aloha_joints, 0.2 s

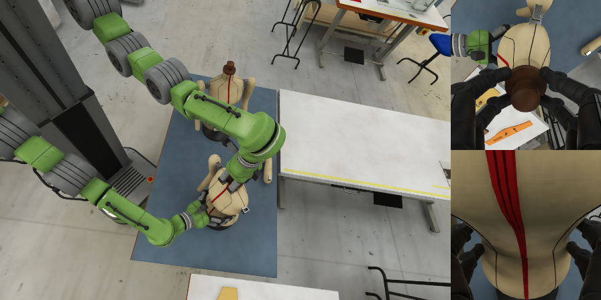R joints -9 36 13 23 94 -66 10, 690 102 206, 34 87 -36, 93 -36 0, 115, tips 18 -67 147, 18 64 147, -18 61 147, -18 -64 146. L joints -7 65 22 26 61 -149 -35, 695 121 437, 0 0 -100, 23 97 0, 30, tips 20 22 145, 18 -24 145, -18 -21 145, -18 21 145. Torso joints 839. Base. Camera 732 -142 1049, -17 46 -87, 79 59 15
[-0.123, 1.135, 0.391, 0.451, 1.070, -2.607, -0.614, 0.24, 0.020, 0.022, 0.145, 0.018, -0.024, 0.145, -0.018, -0.021, 0.145, -0.018, 0.021, 0.145, -0.157, 0.627, 0.225, 0.410, 1.639, -1.147, 0.174, 0.91, 0.018, -0.067, 0.147, 0.018, 0.064, 0.147, -0.018, 0.061, 0.147, -0.018, -0.064, 0.146, 0.839, 0.000, 0.000, 0.000]

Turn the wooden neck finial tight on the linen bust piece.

[-0.122, 1.141, 0.392, 0.441, 1.068, -2.601, -0.597, 0.13, 0.020, 0.018, 0.144, 0.018, -0.018, 0.144, -0.018, -0.015, 0.144, -0.018, 0.015, 0.144, -0.159, 0.656, 0.196, 0.393, 1.651, -1.152, 0.156, 0.79, 0.018, -0.063, 0.148, 0.018, 0.058, 0.148, -0.018, 0.052, 0.148, -0.018, -0.052, 0.149, 0.839, 0.000, 0.000, 0.000]
